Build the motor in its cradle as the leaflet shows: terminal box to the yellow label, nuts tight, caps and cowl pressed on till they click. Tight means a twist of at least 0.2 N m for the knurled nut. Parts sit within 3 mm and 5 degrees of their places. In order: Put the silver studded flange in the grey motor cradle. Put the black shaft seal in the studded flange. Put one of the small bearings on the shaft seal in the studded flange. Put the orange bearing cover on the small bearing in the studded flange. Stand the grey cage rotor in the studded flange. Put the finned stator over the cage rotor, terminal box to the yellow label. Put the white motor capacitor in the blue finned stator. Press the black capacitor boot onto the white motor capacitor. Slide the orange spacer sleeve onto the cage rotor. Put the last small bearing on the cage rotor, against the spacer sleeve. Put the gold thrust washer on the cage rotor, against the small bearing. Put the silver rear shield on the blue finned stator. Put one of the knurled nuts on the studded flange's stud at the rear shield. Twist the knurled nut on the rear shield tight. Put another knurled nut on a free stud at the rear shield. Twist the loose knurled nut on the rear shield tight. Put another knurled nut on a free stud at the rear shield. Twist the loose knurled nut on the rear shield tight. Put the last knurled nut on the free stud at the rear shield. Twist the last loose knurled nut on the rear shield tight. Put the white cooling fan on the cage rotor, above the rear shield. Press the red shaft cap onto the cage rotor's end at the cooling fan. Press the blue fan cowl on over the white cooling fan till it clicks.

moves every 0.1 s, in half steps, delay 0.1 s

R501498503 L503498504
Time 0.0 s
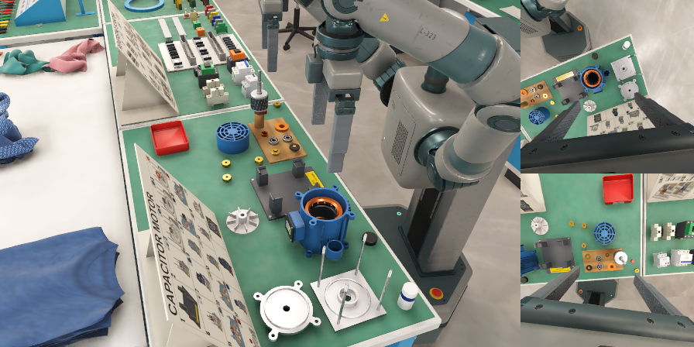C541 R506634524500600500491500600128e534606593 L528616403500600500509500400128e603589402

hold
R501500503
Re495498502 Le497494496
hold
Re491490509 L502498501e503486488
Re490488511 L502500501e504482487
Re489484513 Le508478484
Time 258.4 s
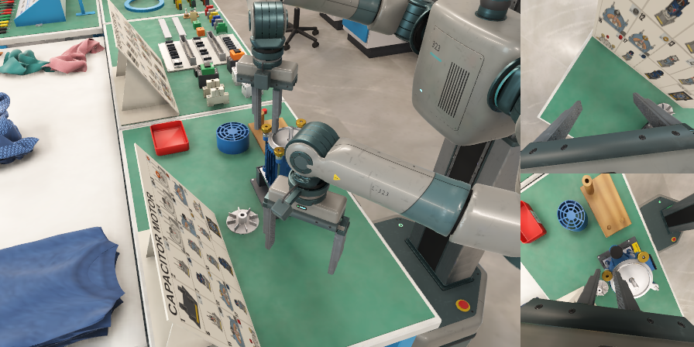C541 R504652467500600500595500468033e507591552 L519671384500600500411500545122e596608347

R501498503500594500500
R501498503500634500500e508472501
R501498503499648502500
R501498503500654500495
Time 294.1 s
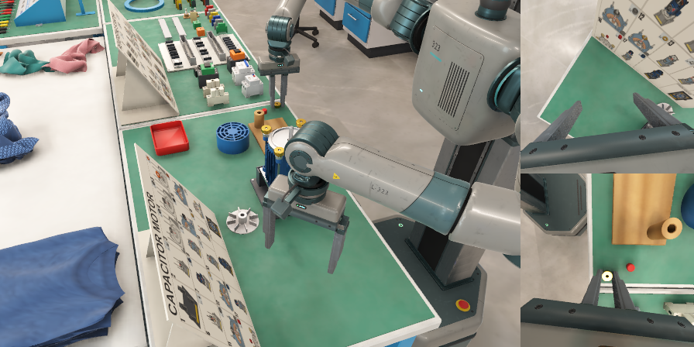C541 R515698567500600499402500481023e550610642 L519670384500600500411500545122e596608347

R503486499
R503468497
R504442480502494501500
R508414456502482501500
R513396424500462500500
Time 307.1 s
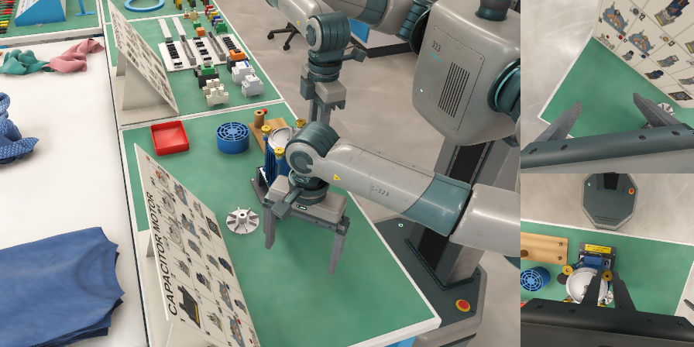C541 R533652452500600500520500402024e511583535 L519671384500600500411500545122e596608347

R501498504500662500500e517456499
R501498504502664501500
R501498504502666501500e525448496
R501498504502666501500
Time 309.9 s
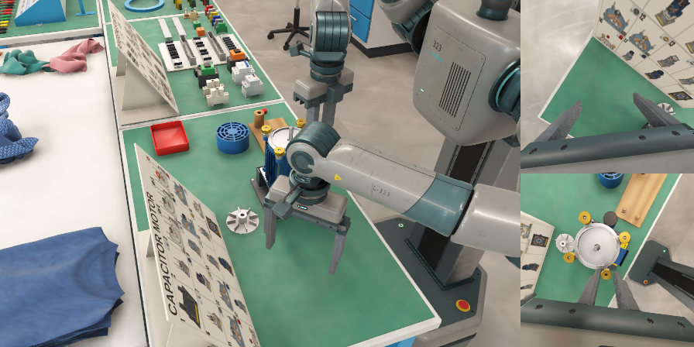C541 R533652452500600501576500565031e542540525 L520670384499600500411499545122e596608347

R499498502498338499500
R501498503500336500500e430576527
R501498503500336500500
R501498503500334500500e449570514
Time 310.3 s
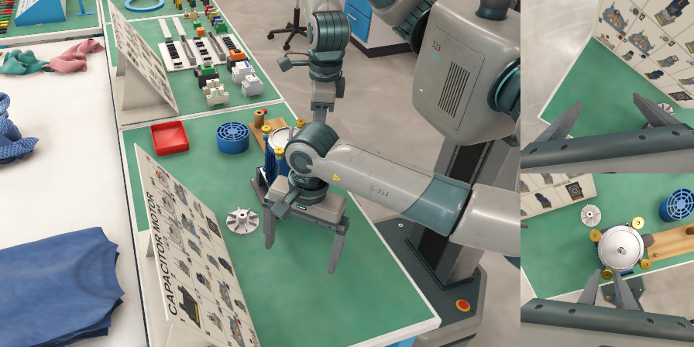C541 R533652452500600500499500600031e528552531 L519671384500600500411500545122e596608347

R501498503500334500500
R501498504500334500500e459564509
R501498504500334500500
R501500503500334500500e465562503
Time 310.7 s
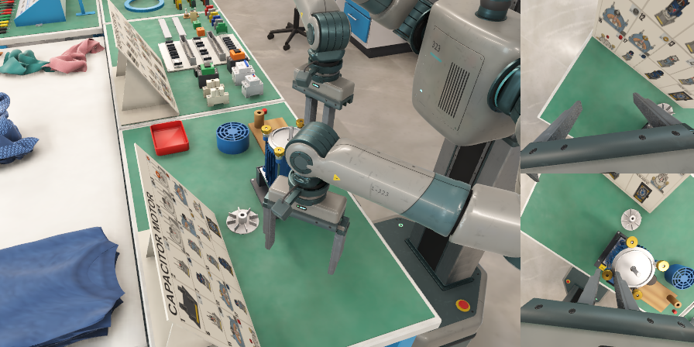C541 R533652452500600500422500562031e521562534 L519671384500600500411500545122e596608347

R501500503500334500500
R501500503500334500500e470558501
R501498503500334500500
R501498503500334500500e477552499
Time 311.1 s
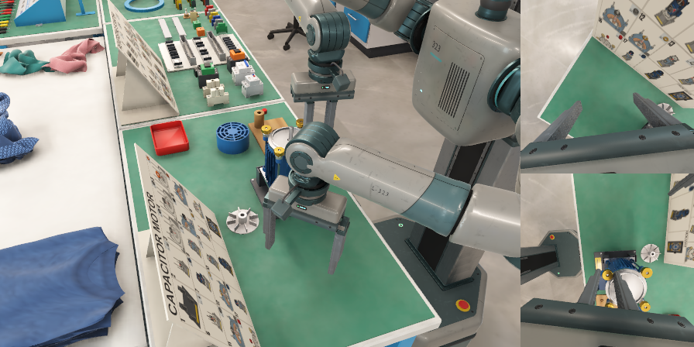C541 R533652453500600500403500477031e516572535 L519671384500600500411500545122e596608347

R501498503500336500500
R501500503500340500500
R501498503500340500500e482548496
R501500503498342499500
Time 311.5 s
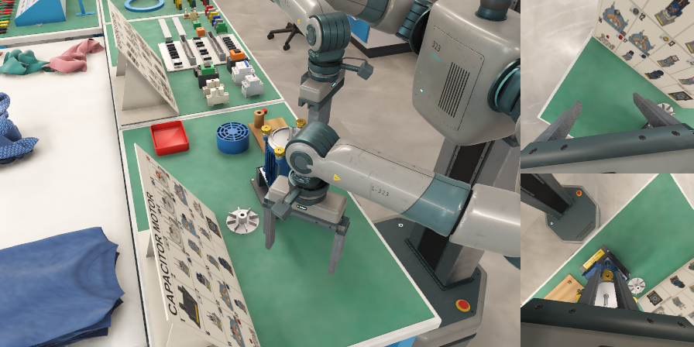C541 R533652452500600500456501410031e512580535 L519671384500600500411500545122e596608347

R501498503498344499500e490532499
R501498503498350499500e493526496
R501498503499350502500
R501498503499348502500e492532493
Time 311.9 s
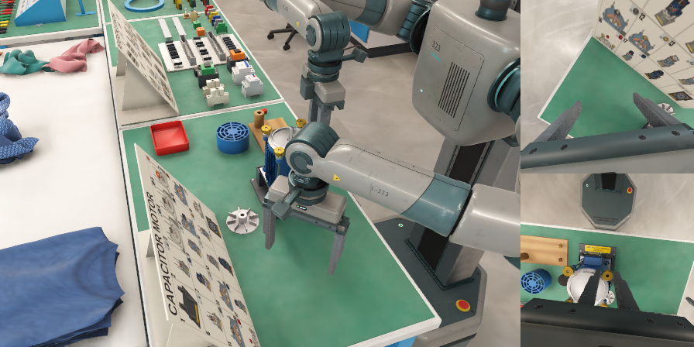C541 R533652452500600500537500407031e510585534 L519671384500600500411500545122e596608347

R501498503500346500500
R501500503500344500500e491536495
R501498503500360500500
R501500503500404500500
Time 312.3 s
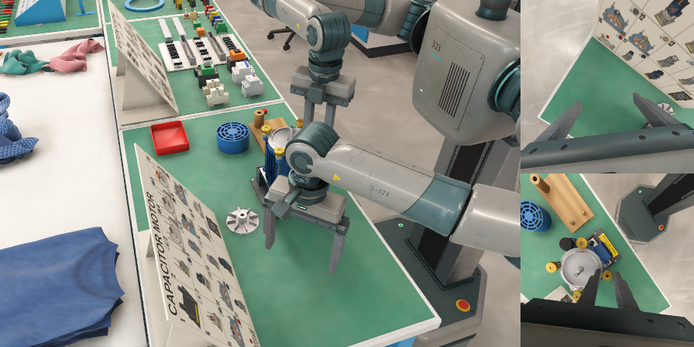C541 R533652452500600500593500464031e509590534 L519671384500600500411500545122e596608347

R503498503500448500500
hold
hold
hold
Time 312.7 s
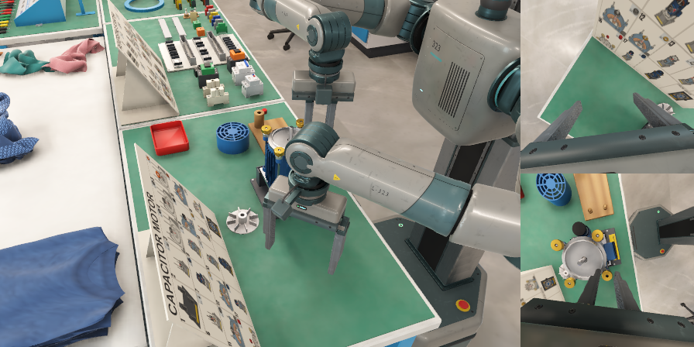C541 R533652452500600500600500495031e508593533 L519671384500600500411500545122e596608347

hold
R501498503500548500488
R501498503500594500500e504478506
R501498503500634500500
